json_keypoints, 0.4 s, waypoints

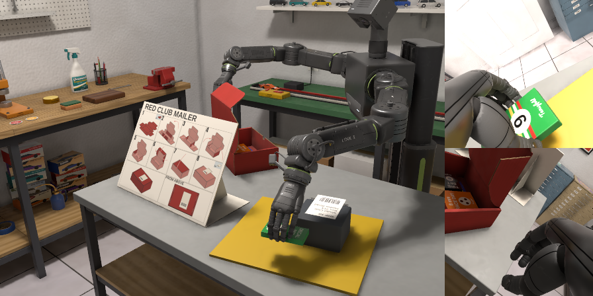R 607 -207 162, -7 14 -99, 62 78 7, 19, tips 13 23 105, 18 55 105, 3 55 105, -10 56 102, -23 58 92. L 500 730 88, 9 -3 -100, -47 -88 -2, 49, tips 13 -8 105, 18 -70 105, 3 -70 106, -11 -70 102, -23 -66 91. Base. Camera 613 1641 645, 1 -93 -36, -100 0 -4
{"right": {"points": [615.6, -223.7, 280.6, 595.3, -222.2, 160.7, 619.6, -191.4, 163.4], "thumb": [13.0, 23.3, 104.6], "index": [17.8, 55.5, 105.1], "middle": [2.8, 55.1, 104.7], "ring": [-10.2, 56.0, 102.2], "little": [-22.7, 58.0, 91.8]}, "left": {"points": [489.0, 733.3, 207.3, 483.7, 699.5, 87.2, 515.8, 760.1, 88.4], "thumb": [13.4, -8.5, 104.6], "index": [17.5, -69.8, 105.5], "middle": [2.9, -69.6, 105.6], "ring": [-10.7, -69.5, 101.9], "little": [-22.8, -65.6, 91.5]}, "base": [0.0, 0.0, 0.000]}

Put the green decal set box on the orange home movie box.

{"right": {"points": [616.0, -223.4, 280.3, 595.5, -222.0, 160.4, 620.2, -190.7, 163.2], "thumb": [13.5, 23.7, 104.1], "index": [18.4, 55.7, 105.1], "middle": [3.1, 55.0, 104.5], "little": [-22.6, 58.7, 91.1]}, "left": {"points": [485.0, 719.5, 246.0, 481.5, 690.5, 126.5, 508.4, 738.0, 126.6], "thumb": [13.5, -36.4, 98.8], "index": [17.4, -54.9, 103.6], "middle": [3.2, -60.7, 104.2], "ring": [-10.0, -66.0, 101.7], "little": [-22.8, -65.0, 91.5]}}
